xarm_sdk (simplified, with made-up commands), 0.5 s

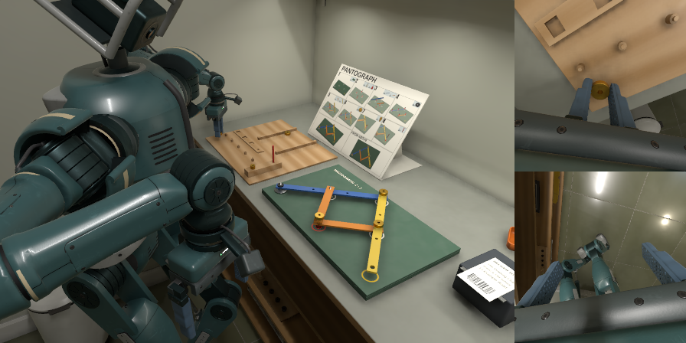R 311 -312 231, -1 0 -100, -38 -92 0, 110. L -3 631 37, 0 0 -100, -2 -100 0, 24. Base. Camera 466 -663 676, -20 83 -52, 97 22 -3
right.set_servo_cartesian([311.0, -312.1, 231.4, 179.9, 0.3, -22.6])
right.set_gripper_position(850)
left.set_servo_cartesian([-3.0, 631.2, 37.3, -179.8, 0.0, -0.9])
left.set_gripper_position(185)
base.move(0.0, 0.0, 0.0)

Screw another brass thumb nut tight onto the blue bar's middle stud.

right.set_servo_cartesian([311.0, -312.5, 230.8, 179.9, 0.3, -22.6])
left.set_servo_cartesian([73.4, 598.3, 92.6, -180.1, 0.0, 12.4])
left.set_gripper_position(0)
base.move(-0.1, -0.1, 0.0)
